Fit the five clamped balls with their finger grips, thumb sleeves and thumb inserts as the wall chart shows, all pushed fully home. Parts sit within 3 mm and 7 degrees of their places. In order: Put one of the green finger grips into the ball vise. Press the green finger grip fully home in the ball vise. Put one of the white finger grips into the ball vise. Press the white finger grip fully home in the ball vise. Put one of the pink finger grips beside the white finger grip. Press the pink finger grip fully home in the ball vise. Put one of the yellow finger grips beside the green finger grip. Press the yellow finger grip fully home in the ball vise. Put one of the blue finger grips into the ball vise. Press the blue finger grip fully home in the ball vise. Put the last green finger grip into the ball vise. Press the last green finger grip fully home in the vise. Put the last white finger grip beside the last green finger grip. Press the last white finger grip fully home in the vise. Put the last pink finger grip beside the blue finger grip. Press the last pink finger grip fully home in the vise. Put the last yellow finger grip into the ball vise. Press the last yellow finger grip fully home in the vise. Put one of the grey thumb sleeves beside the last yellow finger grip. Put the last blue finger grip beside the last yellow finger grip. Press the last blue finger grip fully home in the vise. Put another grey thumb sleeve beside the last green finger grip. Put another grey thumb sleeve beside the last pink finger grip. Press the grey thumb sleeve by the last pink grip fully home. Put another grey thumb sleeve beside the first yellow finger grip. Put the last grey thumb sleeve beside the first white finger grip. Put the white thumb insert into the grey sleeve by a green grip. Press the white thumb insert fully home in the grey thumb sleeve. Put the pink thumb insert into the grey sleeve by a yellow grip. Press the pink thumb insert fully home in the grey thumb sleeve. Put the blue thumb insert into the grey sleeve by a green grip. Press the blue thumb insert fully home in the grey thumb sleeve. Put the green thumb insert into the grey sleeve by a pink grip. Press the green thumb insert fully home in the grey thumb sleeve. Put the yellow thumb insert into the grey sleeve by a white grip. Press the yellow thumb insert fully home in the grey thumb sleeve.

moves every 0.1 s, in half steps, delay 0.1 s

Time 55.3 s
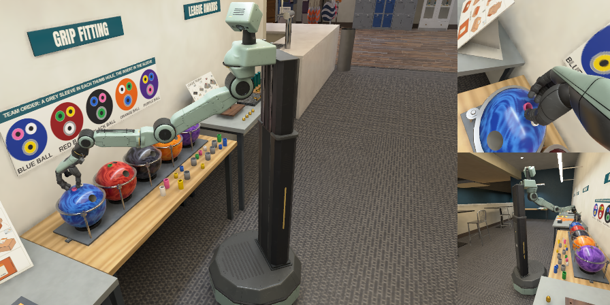C529 R302717578501600503400502493026t520533649i531578649m508577650r487551572e414659603

R500508500r500498505
Rt500501499r500498504
Rt500501499
hold
R502504501t500499500i500502501m500503500
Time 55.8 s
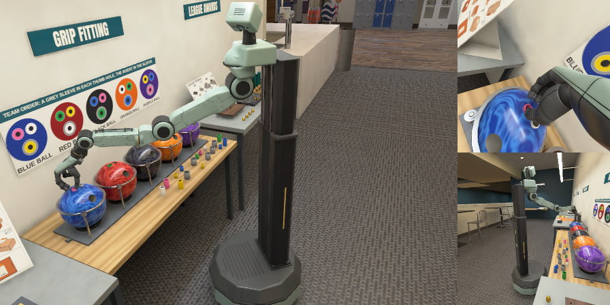C529 R302718578501600503400501493025t520533649i531578649m508578650r487548578e414659603

R511496509t500495500i500506501m500506500r500500501
R522488519500498500500t500493500i500507500m500507500
R529484522r500500501
R539484525499496502500
R549490532t500500501
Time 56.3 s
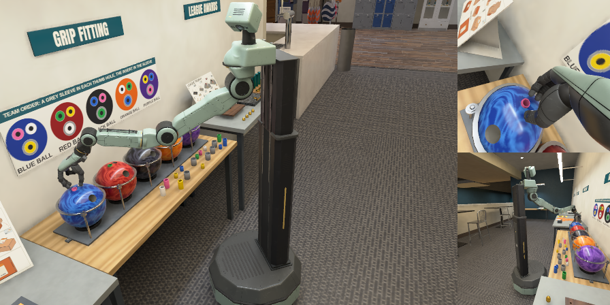C529 R306716582501600503400501492038t519527648i531585650m508585650r487548579e418668605

R553494538500496500500
R558496542500494500500t500501500
R568500549500494500500
R576504555500494500500
R582510562501494498500
